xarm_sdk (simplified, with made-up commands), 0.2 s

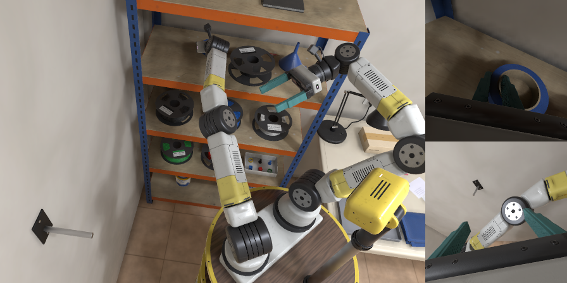R 324 -89 246, 27 87 -41, 88 -39 -27, 110. L 883 -279 21, 73 -36 -57, -44 -90 0, 22. Camera -96 583 945, 43 -46 -78, -62 -77 11
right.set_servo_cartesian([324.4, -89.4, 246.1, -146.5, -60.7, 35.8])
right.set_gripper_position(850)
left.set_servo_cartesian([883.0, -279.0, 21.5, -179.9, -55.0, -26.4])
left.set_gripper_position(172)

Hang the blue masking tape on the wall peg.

right.set_servo_cartesian([324.3, -89.4, 246.1, -146.7, -60.7, 36.0])
left.set_servo_cartesian([875.3, -263.5, 38.4, -179.9, -54.9, -27.4])
left.set_gripper_position(1)
